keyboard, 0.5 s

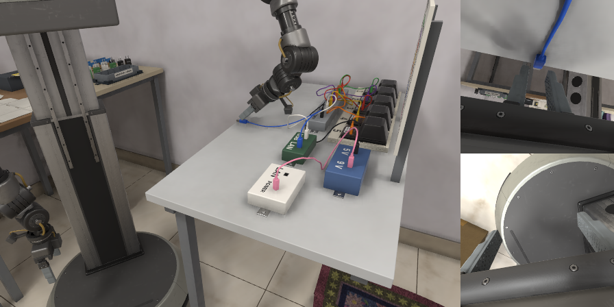R -612 786 705, 0 100 -1, -34 1 94, 110. L 36 406 1011, -61 70 36, -51 0 -86, 25. Base. Camera 1239, -2 48 87, 100 4 0

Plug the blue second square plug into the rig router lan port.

L> d1 f12 k1
